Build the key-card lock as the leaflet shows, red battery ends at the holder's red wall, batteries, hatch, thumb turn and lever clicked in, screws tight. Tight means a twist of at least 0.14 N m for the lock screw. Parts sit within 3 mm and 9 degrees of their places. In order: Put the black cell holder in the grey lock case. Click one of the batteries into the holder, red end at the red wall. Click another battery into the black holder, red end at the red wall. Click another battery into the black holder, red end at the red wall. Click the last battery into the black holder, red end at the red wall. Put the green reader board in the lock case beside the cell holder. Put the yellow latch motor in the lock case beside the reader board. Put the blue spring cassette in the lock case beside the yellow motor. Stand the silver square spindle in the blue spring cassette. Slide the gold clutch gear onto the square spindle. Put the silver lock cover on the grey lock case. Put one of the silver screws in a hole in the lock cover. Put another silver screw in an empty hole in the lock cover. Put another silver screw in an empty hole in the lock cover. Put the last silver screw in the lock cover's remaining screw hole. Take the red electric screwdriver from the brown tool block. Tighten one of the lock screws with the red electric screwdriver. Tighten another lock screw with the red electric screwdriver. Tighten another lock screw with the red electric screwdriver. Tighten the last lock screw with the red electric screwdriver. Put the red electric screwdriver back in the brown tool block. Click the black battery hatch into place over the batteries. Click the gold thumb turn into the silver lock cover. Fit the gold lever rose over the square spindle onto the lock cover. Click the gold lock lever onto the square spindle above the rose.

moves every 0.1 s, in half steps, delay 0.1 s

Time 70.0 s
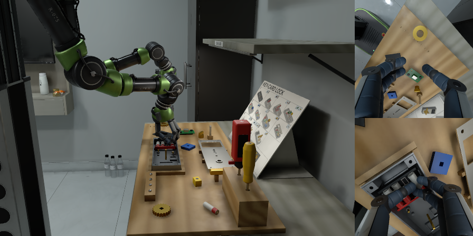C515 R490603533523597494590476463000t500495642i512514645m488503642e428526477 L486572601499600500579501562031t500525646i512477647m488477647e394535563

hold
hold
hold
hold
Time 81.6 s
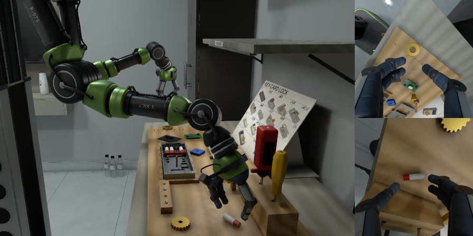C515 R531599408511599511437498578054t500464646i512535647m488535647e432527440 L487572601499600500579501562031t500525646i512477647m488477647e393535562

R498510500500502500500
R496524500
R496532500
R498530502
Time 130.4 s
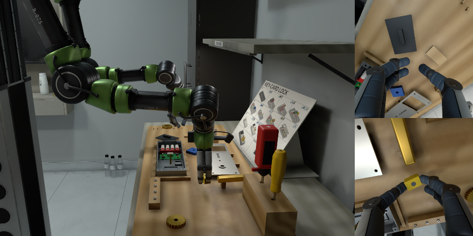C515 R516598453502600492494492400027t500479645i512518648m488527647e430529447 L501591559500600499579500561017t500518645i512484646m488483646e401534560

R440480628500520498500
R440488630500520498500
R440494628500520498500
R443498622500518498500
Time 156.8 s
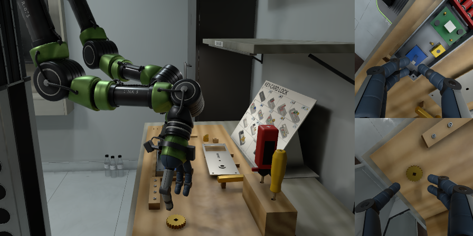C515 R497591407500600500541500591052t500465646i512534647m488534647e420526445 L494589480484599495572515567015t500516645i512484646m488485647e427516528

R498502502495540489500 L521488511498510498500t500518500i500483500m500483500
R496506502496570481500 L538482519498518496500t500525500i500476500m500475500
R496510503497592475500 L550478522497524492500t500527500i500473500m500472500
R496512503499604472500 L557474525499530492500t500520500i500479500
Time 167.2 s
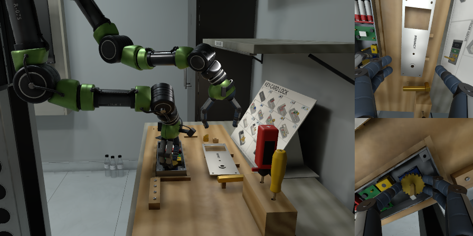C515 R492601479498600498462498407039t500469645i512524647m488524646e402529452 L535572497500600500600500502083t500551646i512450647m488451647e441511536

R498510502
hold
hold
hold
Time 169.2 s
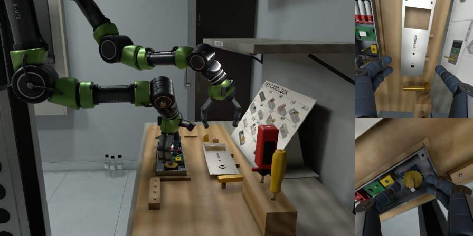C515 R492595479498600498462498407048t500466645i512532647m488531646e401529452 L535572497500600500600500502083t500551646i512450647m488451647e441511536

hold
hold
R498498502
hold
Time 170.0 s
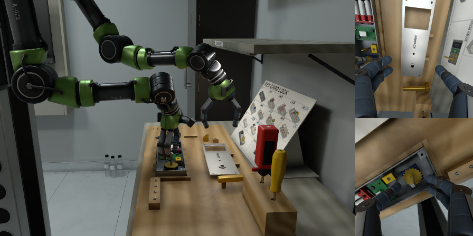C515 R492593479498600498462498407048t500467645i512532647m488532646e401529452 L535572497500600500600500502083t500551646i512450647m488451647e441511536

Rt500498501i500502501m500502501
Rt500488503i500512503m500512503
Rt500476504i500527503m500524503
Rt500468501i500532500m500535500
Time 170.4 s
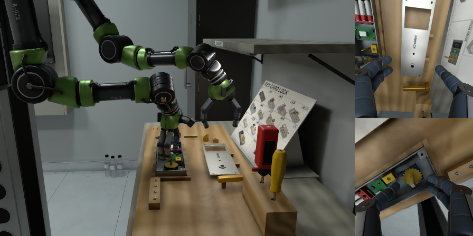C515 R492593479498600498462498407069t500457648i512542650m488542649e401529452 L535572497500600500600500502083t500551646i512450647m488451647e441511536

Rt500471498i500531497m500532497
Rt500479496i500520496
hold
Ri500504499
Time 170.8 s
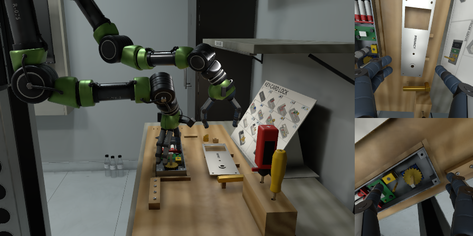C515 R492593479498600498462498407126t500428646i512571647m488572647e401529452 L535572497500600500600500502083t500551646i512450647m488451647e441511536

hold
R492488483t500509500i500491500m500491500
R486470450t500512500i500488500m500488500 L498494500
R476450412502500498500t500512500i500489500m500488500 L496492500500500502500
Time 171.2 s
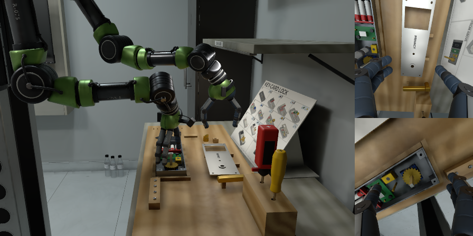C515 R492592478498600498462498407122t500430646i512569647m488569647e401529452 L535572497500600500600500502083t500551646i512450647m488451647e441511536

R470436383t500511500i500490500m500489500 L496490500
R466428369t500511500i500489500m500488500 L496492502
R464424363500500498500t500511500i500489500m500488500 L498492502
R466422363t500511500i500489500m500489500 L500492502
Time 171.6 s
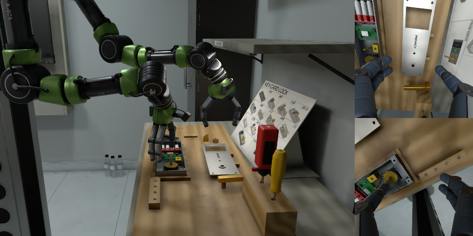C515 R487581458499600500462500407094t500444646i512555647m488554647e395530451 L535571496499600500600501502083t500551646i512450647m488451647e441511536

R466424365t500511498i500489498m500488496
R469432377t500511493i500489494m500488491 L500492502
R473442394t500512488i500488489m500487486 L498492502
R479456423500500500500t500512485i500488485m500489487
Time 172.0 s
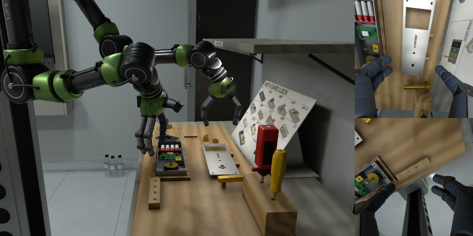C515 R482569436500600501462501407065t500458642i512541644m488539641e396530452 L535570496499600500600501502083t500551646i512450647m488451647e441511536

R487474456t500511490i500489489m500490492
Rt500511494i500490493m500490496
Rt500510498i500490498m500490499
Rt500512499i500488499m500488499
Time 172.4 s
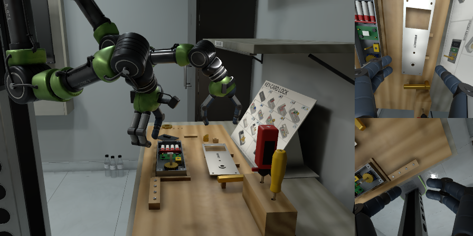C515 R480565428500600501462501408039t500471630i512528631m488526631e398530450 L535570496499600500600501502083t500551646i512450647m488451647e441511536

Ri500491500m500496500
Rt500503499i500498500m500498500
Rt500503500i500497500m500497500
Rt500502499i500499499m500498499
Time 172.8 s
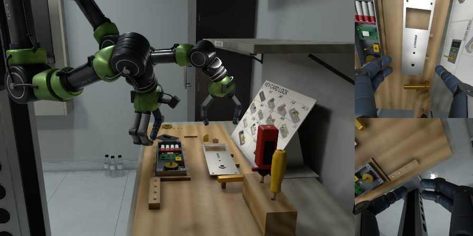C515 R480565428500600501462501407022t500480629i512519630m488519630e399530450 L535570496499600500600501502083t500551646i512450647m488451647e441511536

Rt500506497i500496498m500496498
Rt500501500i500499500m500499500
R498502502t500503499i500497500m500497500 L498504502
R498516502t500500502i500498501m500499501e502518498 L498516502e504514498
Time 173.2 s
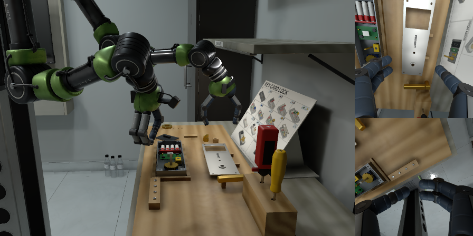C515 R480565428500600501462501407016t500484628i512517629m488516629e399530450 L535570496499600500600501502083t500551646i512450647m488451647e441511536

R498534502t500502500i500498500m500499500e502536498 L498534502e504532498
R498552502t500499502i500500501m500500501e502550500 L498550502e504548498
R498560502t500499501i500500501e500554500 L498560502e504550498
R498560502e500552500 L498560502e504550498
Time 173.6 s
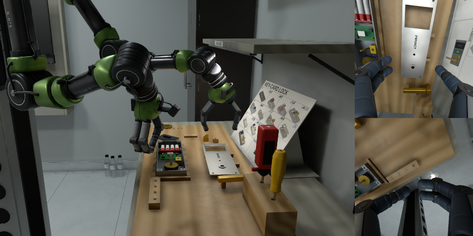C515 R480571428500600501462501407014t500485629i512515630m488515630e399534450 L535576496499600500600501502083t500551646i512450647m488451647e441515535

R498554504e500552500 L498554502e504550498
R498550504e502552500 L498550502e504550498
R498550502e502552498 L498550502e504550498
R498548502e502552498 L498548502e504550500
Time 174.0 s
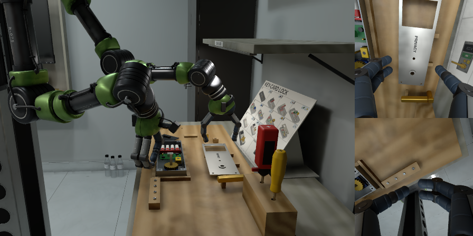C515 R480581428500600501462501407015t500484629i512515631m488515631e398543450 L535586496499600500600501502083t500551646i512450647m488451647e441524535

R498548502e502552498 L498548502e504550500
R498542502e504552498 L498542502e502550500
R498530502e504546497 L498532504e502544500
hold
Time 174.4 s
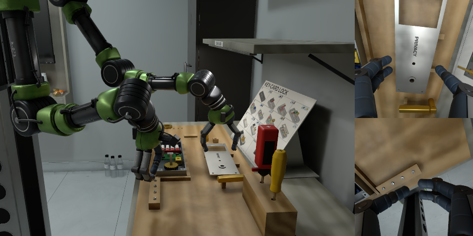C515 R480590428500600501462501407015t500484629i512515631m488515631e398552450 L535595496499600500600501502083t500551646i512450647m488451647e441533535

hold
hold
R498500502
hold
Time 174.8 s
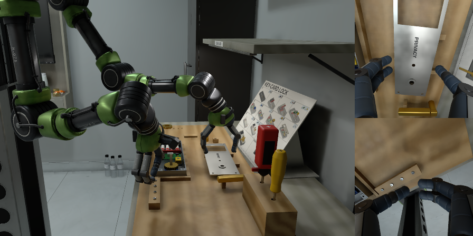C515 R480591428500600501462501407015t500484629i512515631m488515631e399556450 L535596496499600500600501502083t500551646i512450647m488451647e441537536

hold
L498512502500502502500
L500526502
L500534502
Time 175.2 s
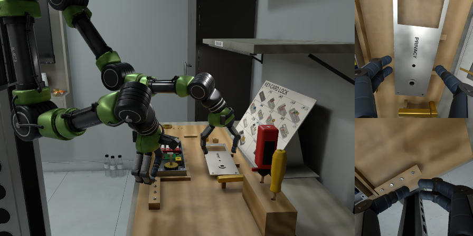C515 R480591428500600501462501408015t500484629i512515631m488515631e399556450 L535597496498600500600502502083t500551646i512450647m488451647e441537536

L498534502
L498524502
L498514500
L498506500
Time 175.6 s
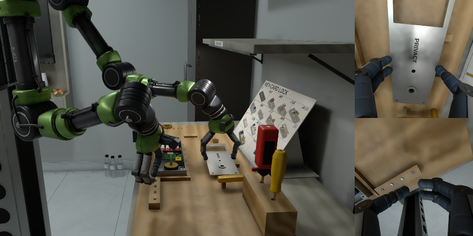C515 R480591428500600501462501407015t500484629i512515631m488515631e399556450 L535602497498600500600502501084t500551646i512450647m488451647e442536535

hold
hold
Lt500496500i500504500m500504500
Lt500495500i500505500m500505500
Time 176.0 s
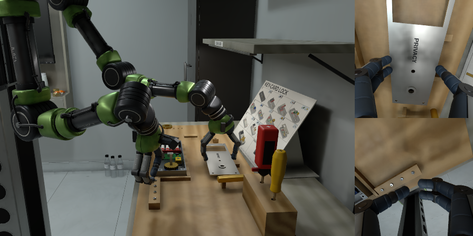C515 R480591428500600501462501407015t500484629i512515631m488515631e399556450 L535603496498600500600502502084t500551645i512450647m488450647e442536535

Lt500495500
Lt500494500i500505500m500505500
Li500505500m500505500
Lt500494500i500505500m500501500
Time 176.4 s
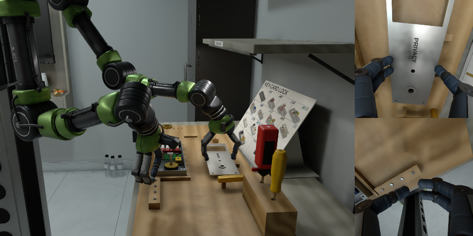C515 R480591428500600501462501407015t500484629i512515631m488515631e399556450 L536603496498600500600502502079t500549645i512453646m488453646e442536535

Li500501500
Lt500494500
Lt500494500
hold
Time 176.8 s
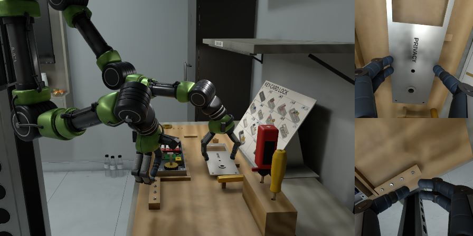C515 R480591428500600501462501407015t500484629i512515631m488515631e399556450 L536603496499600500600501501076t500545645i512453646m488453646e442536535

Lt500494500
Li500501500
Lt500494500
Li500504500m500504500
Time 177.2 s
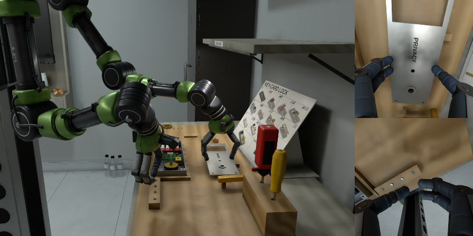C515 R480591428500600501462501407015t500484629i512515631m488515631e399556450 L536602496499600500600501501074t500543645i512453646m488453646e442536535

Lt500486499i500512500m500512500
Lt500477496i500519499m500519499
Lt500474496i500521499m500521499
hold
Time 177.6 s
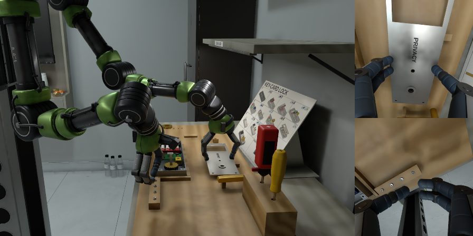C515 R480591428500600501462501407015t500484629i512515631m488515631e399556450 L536602496499600500600501501073t500543645i512453646m488453646e442536535

hold
hold
hold
hold
